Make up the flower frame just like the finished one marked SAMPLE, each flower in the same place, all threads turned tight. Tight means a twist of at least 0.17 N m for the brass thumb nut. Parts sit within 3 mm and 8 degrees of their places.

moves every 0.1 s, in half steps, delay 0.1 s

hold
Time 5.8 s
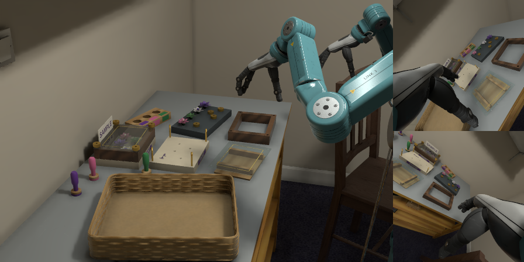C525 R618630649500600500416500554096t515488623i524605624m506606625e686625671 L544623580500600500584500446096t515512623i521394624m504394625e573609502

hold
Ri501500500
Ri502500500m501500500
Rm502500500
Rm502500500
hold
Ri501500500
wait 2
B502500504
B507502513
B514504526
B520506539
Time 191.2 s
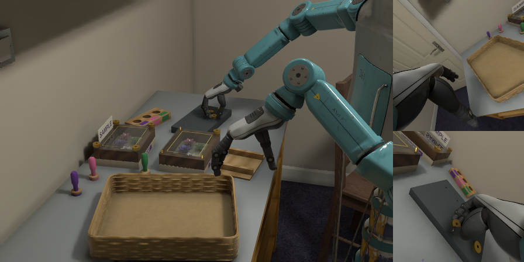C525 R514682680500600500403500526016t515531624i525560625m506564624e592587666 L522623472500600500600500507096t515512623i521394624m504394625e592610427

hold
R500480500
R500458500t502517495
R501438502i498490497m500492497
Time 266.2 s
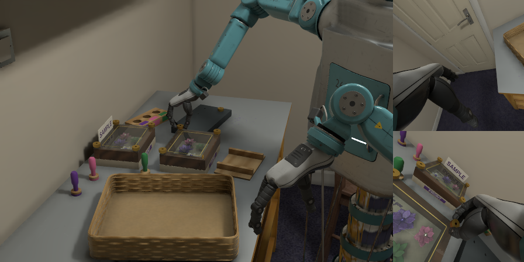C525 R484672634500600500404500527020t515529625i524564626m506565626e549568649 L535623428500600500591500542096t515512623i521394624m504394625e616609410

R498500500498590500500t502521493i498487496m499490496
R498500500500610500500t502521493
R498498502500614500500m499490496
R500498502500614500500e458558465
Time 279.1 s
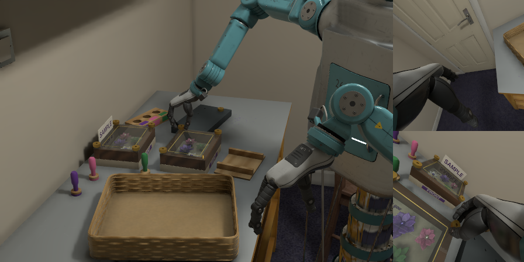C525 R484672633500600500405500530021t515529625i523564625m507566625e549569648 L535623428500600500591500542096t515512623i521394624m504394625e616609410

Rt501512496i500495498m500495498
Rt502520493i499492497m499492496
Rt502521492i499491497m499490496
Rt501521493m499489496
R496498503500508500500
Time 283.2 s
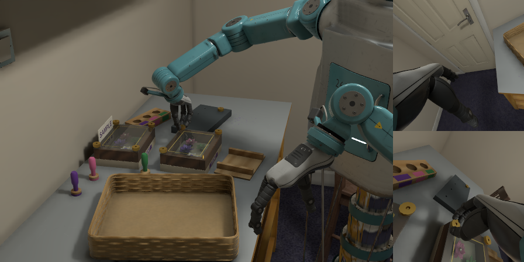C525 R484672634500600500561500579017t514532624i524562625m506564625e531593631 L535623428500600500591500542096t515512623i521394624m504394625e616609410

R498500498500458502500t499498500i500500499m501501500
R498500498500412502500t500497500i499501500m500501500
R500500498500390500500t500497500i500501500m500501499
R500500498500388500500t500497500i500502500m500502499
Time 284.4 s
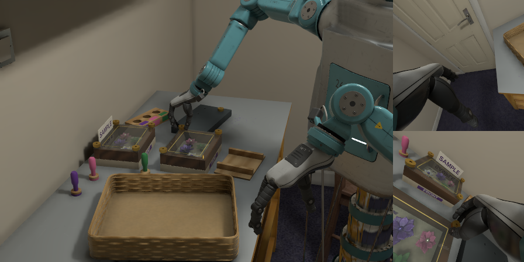C525 R484672633500600500407500536021t515529625i524564626m507566625e549569649 L535623428500600500591500542096t515512623i521394624m504394625e616610410

Rt500511497i499496498m500497498
Rt501520494i498493497m499494497
Rt502524492i498490497m499491496
hold
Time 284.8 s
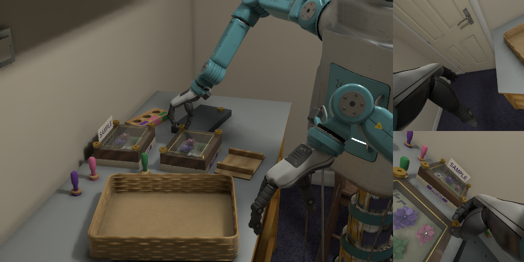C525 R485672633500600500403500525017t516531624i524561625m506564625e549568649 L535623428500600500591500542096t515512623i521394624m504394625e616610410

R497498505500508500500t501525491i499490497m500489496
R497498505500548500500t501525490
R499498504500590502500t501523491m500490496
R499498504500612502500t501521492i498492497m499491496
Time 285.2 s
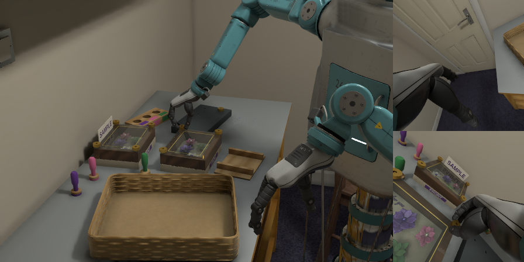C525 R485672633500600499407500538015t516532624i524560625m506564625e549569649 L535623428500600500591500542096t515512623i521394624m504394625e616610410

R499498504500616500500t500519493i498493497
R501498504502614498500t500517494i498494498m500492497
R500500502502612498500m500493497e453556458
R500500500502612500500t500518494m500492497
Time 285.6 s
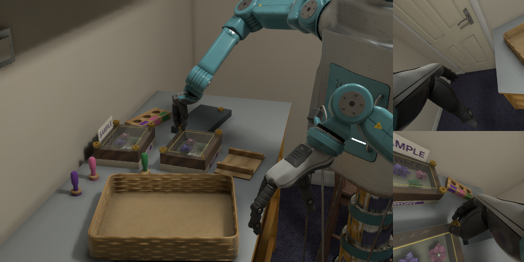C525 R484672634499600499465500594015t516532624i524561625m506564625e542580644 L535623428500600500591500542096t515512623i521394624m504394625e616610410

R500498498502612500500
R502498498500612500500
R502500498500606498500t501513496i499494498m500493498
R501500496500566498500t500504499i500498499m500497499
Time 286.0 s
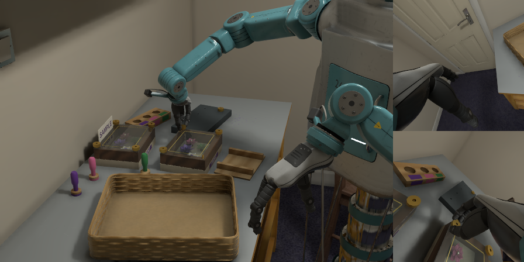C525 R484672634499600500546500589016t515533624i524562625m506566625e533590634 L535623428500600500591500542096t515512623i521394624m504394625e616610410

R501500494500516500500t500499500i500500499m500500499
R501500496500456502500t499498500i499500500m500501500
R500500498500410500500t499497500i499500500m500501500
R500500498500388500500t499497500i499501500m500502500
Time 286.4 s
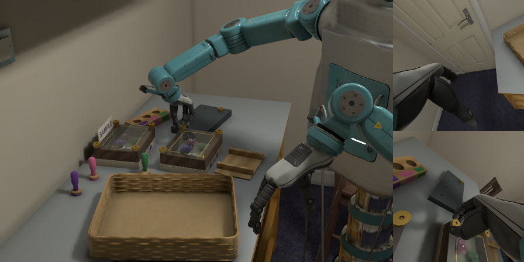C525 R484672634500600500561500579019t516532624i524564625m506567625e531593631 L535623428500600500591500542096t515512623i521394624m504394625e616610410

R500500498500384500500t500496500i500502500m500504500
R502500500498386500500i500503500
R502500502498386500500t500497500m500501500
R502500502500386500500t500498500i500502500m500499500
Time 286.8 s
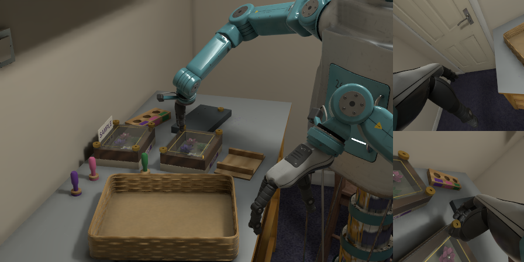C525 R484672634500600500473500596027t515527624i523567625m506571625e542580644 L535623428500600500591500542096t515512623i521394624m504394625e616610410

R502500500500386500500t500503500i500497500m500497500
R500500500498388500500t500505500i500495500m500495500
R500498502498394500500i500495500m500495500
R503498504500432500500t500499500i500496500m500495500
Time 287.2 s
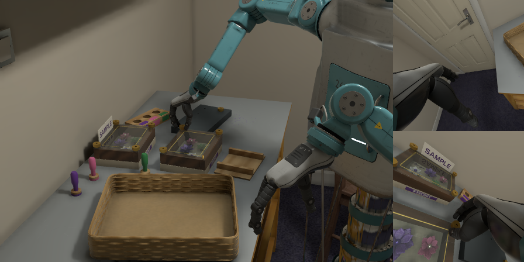C525 R485672634500600500415500553024t515528624i523565626m506568625e548571648 L535623428500600500591500542096t515512623i521394624m504394625e616610410

R501500506500480500500m500495500
R496500503498532500500t500507498i500497499m500497499
R498500500500570500500t501520494i499492497m500493496
R500500498500586500500t502529490i498488496m499490495
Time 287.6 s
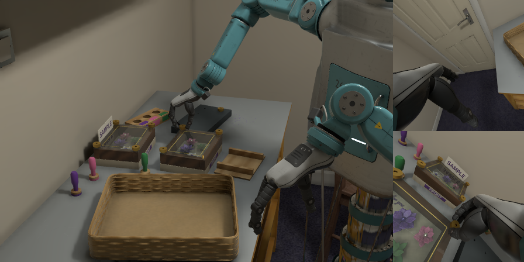C525 R485672634500600499407500535020t516528624i523561625m506563626e549568649 L535623428500600500591500542096t515512623i521394624m504394625e616610410

R498500498500588500500t504529488i498488495m499488494
R498498500500588500500t505528489i498487495m499487494
R498498500502590500500t505527489
R498498500502590500500t504525490i498488495e463542469
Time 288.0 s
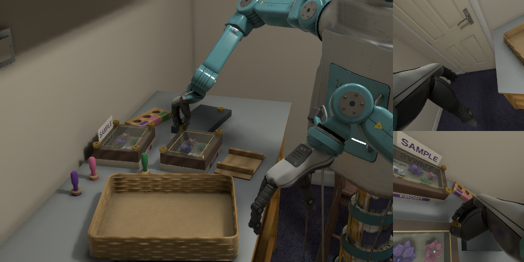C525 R485672634500600499445500584015t515532624i524560625m505564625e544577646 L535623428500600500591500542096t515512623i521394624m504394625e616610410

R498498498500582500500t503519493i498491497m501491496
R498498498500552500500t500506498i499497499m500497499
R500498498500514500500t500499500i500501500m500499500
R500498498500468500500t500498500i500501500m499500500
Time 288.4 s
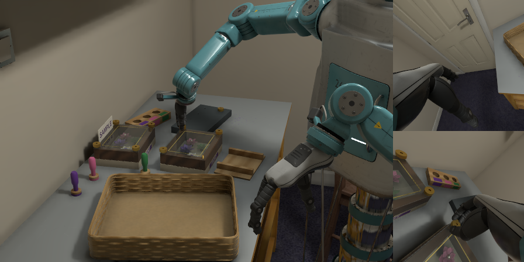C525 R485672634500600500497500600016t515532624i524560625m505565625e538584640 L535623428500600500591500542096t515512623i521394624m504394625e616610410

R500496500500432500500t500498500i500501500m500501500
R502494500500414500500t500498500i500502500m500502499
R502496500500412500500t500496500i500504500m500503499
R502496500500412500500t500496500
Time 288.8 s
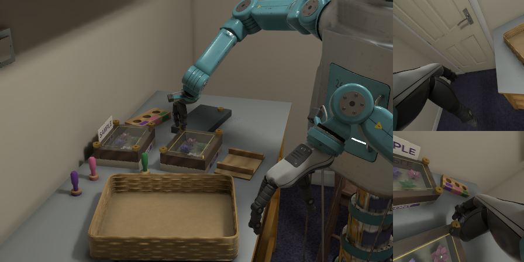C525 R485671634500600500458500591020t515529624i525562625m505567625e543579644 L535623428500600500591500542096t515512623i521394624m504394625e616610410

R502498502500412500500i499504500m501501500
R501498504498412500500i499503500
R500500502498418500500t500499501m501500501
R502500502500448500500
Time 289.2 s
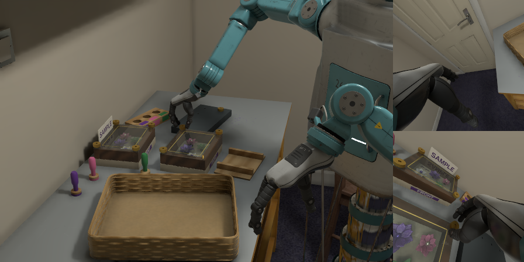C525 R485671634500600500412500547027t515526624i524567625m505569625e549569649 L535623428500600500591500542096t515512623i521394624m504394625e616610410

Ri500501500
hold
R498500502498500500500t500503500i500499501m501497500
Rt500506500i500496501m501495500
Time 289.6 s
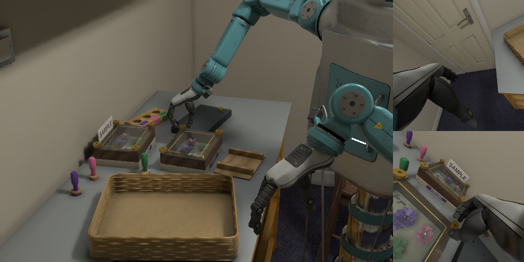C525 R485671634500600500403500526029t515525625i524568625m506569625e550567649 L535623428500600500591500542096t515512623i521394624m504394625e616610410

Ri500496500m500495500
Rt500505500i500493500m500495500
Rt500500499i500493500m500495500
Rm500494500
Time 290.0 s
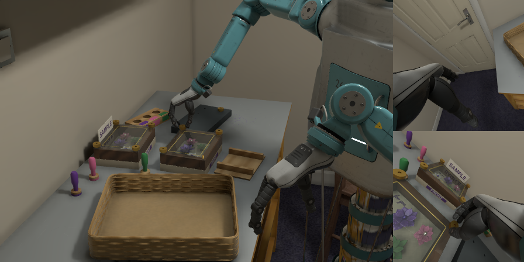C525 R485671634500600499403500526020t515529625i524564626m506564626e550567649 L535623428500600500591500542096t515512623i521394624m504394625e616610410

Ri500493499m500500499
Rt501508498i499496498m500497498
Rt501510498
Ri499499499
